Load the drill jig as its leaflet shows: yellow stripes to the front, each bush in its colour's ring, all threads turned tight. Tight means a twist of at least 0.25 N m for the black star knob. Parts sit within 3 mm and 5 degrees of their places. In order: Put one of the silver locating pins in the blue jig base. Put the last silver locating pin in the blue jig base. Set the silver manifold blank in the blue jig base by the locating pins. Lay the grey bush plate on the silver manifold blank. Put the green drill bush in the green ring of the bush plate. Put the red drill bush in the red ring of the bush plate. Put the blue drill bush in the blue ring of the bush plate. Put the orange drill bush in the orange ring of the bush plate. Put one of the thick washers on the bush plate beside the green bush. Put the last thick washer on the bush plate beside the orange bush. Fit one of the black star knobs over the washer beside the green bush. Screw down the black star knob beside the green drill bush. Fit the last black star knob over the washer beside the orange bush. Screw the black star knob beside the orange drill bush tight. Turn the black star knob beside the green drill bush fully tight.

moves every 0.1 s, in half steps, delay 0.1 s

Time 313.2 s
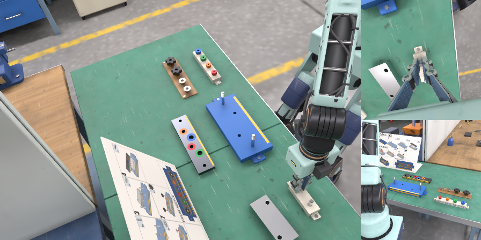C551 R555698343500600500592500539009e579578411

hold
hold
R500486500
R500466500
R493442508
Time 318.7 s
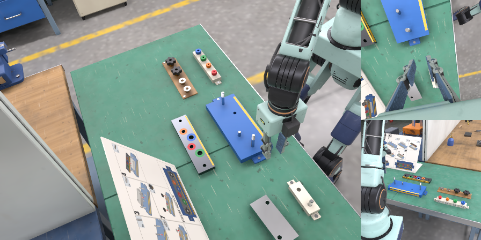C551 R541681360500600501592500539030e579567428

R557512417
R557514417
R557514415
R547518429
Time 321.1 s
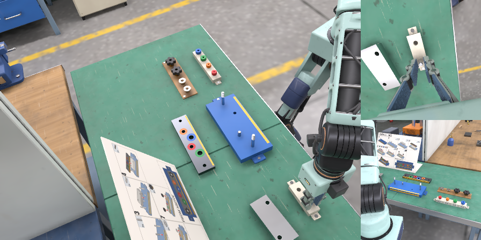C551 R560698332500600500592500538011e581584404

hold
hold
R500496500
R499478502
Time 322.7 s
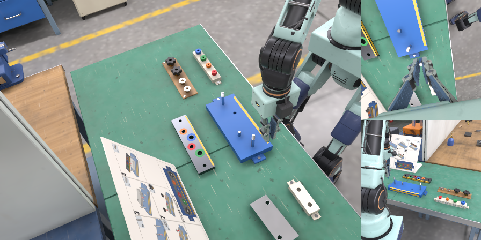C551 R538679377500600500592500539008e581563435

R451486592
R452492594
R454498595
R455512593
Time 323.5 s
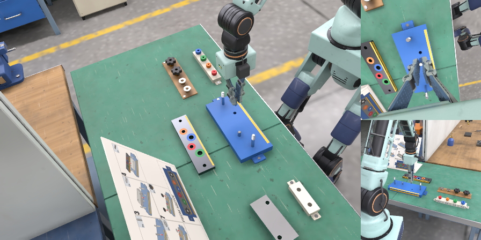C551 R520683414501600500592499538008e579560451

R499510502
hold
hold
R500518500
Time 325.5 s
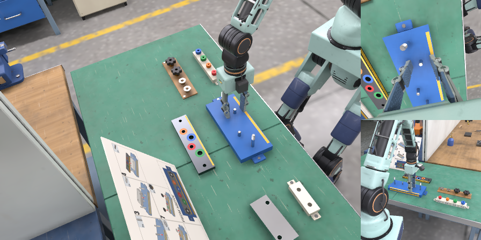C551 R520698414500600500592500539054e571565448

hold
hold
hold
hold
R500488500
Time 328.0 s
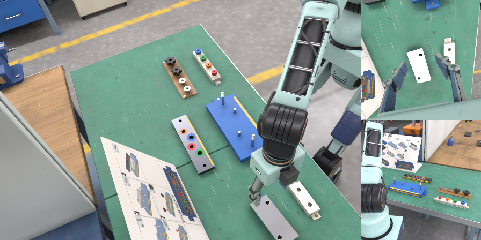C551 R533684331501600501588499547076e571588407

R507544456498498501500
R501532482498498501500
R499516496
hold
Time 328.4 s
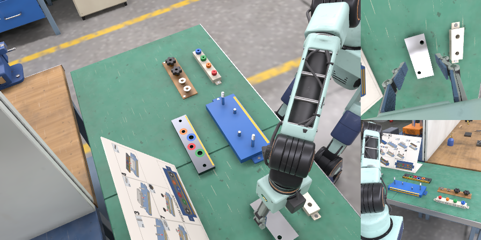C551 R534692322501600501588499548076e572600398

hold
hold
hold
R500520500
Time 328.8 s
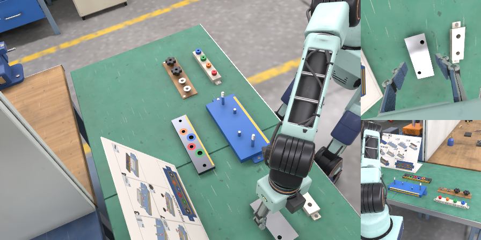C551 R534692322500600500588500548076e572600398

R500542500
R500550500
R498540499
R500524500
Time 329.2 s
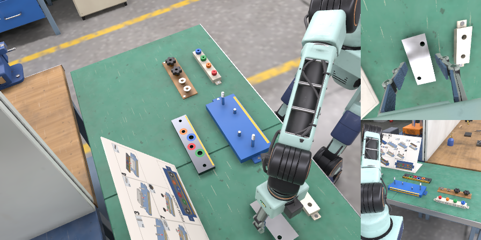C551 R534700322501600500588499548076e571603397

hold
hold
hold
R500500500500500500460
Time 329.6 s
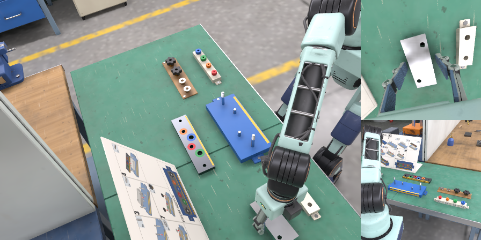C551 R534702322500600500588500548076e571604397

R500500500500500500460
R500500500500500500460
R500500500500500500460
R500500500500500500460
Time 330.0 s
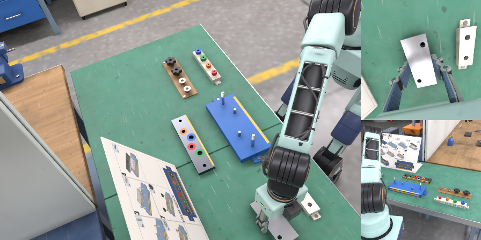C551 R534702322500600500588500548053e571604397

R500500500500500500490
R499496502500500500490
R498472506500500500490
R496442511
R494420534500502500500
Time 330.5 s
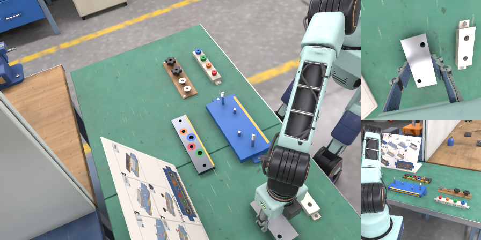C551 R534701323500600500588499548053e571603397

R490416560
R483428583500504500500
R481442597
R481460603501504498500
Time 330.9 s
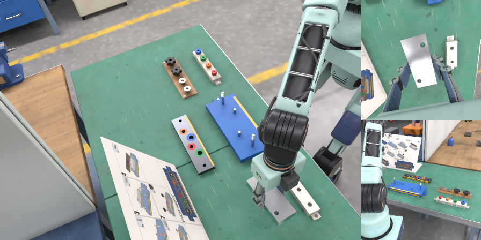C551 R532684334500600500589500546053e571587408

R483468604
R482476605502504499500
R482482607
R479486609502504501500
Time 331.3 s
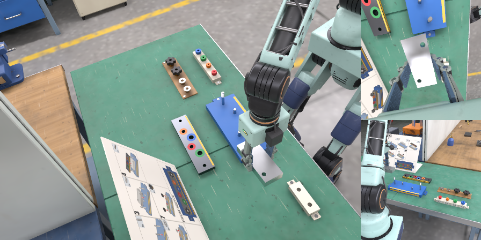C551 R528678357500600499590500544053e573573424

R479486609502506501500
R481490609
R481496609501504498500
R481510605501504498500
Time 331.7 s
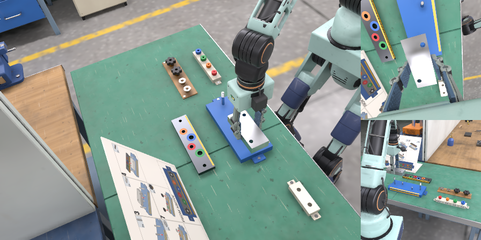C551 R524676381500600500591500541053e577564438

R483526597502504501500
R490540568
R494540534
R498526512
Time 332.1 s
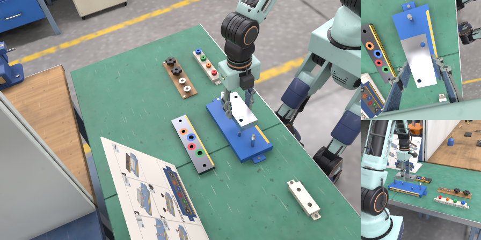C551 R521681401500600499592500539053e577562446

hold
R502496501500500500500
hold
R498500499
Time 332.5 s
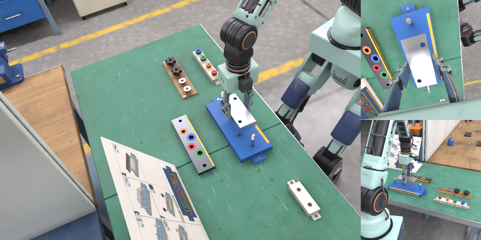C551 R520685403500600500592500539053e576563446

R499516498
R501532498
R500532500
R500520500
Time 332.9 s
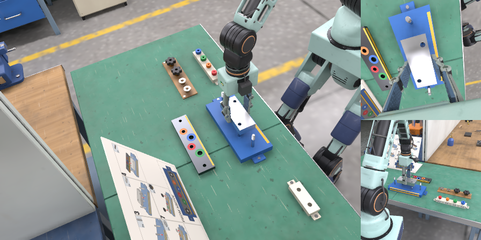C551 R520689403500600500592499539053e573564445

R502516501
R502518501
R500520500
R500520500
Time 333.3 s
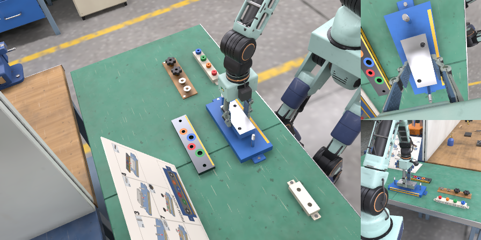C551 R520694403500600500592500539053e571566444

R500512500
hold
hold
hold
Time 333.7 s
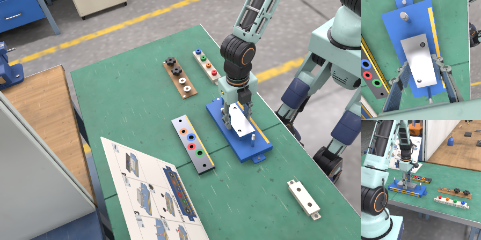C551 R520697403501600500592499539053e570567443

hold
R500502500500500500524
hold
hold
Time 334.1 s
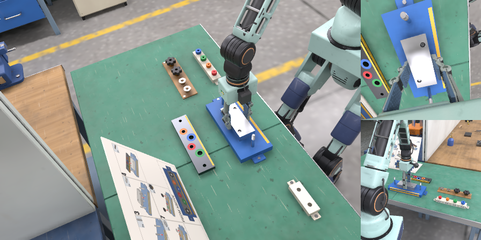C551 R520697403501600500592499539054e570567443

hold
hold
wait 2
R500498500
R500488500
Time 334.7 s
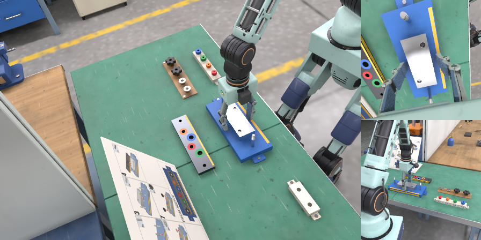C551 R520697403500600500592499539077e570567443

R500470500
R489458496
R468456488
R443468481
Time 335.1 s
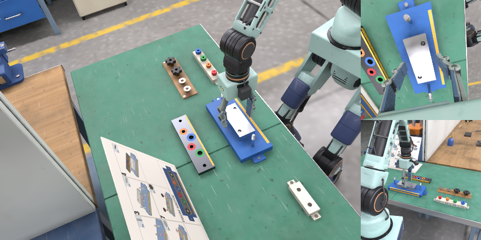C551 R519691402500600500592500539077e572565444

R422486474
R411500469
R407504468
R409508468
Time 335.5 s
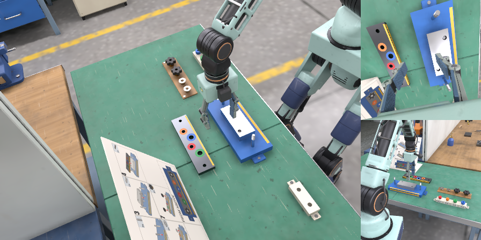C551 R504687397501600500592499539077e564572441

R413514469
R430524475
R455532484
R477528493
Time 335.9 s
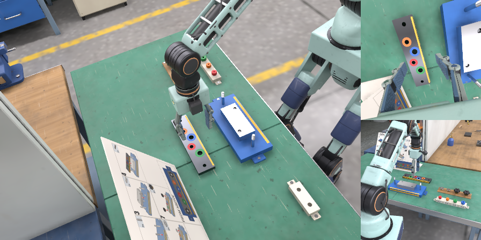C551 R485690391502600501592498539077e552587436

R492512498
hold
hold
R498520499
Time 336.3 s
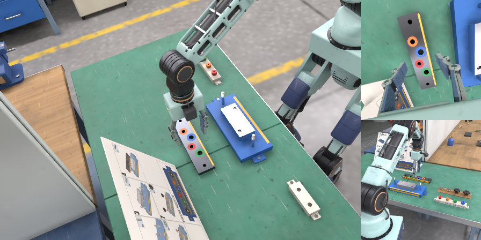C551 R483693390501600500592499539077e550591434

R498540501
R498546501
R500534500
R500520500
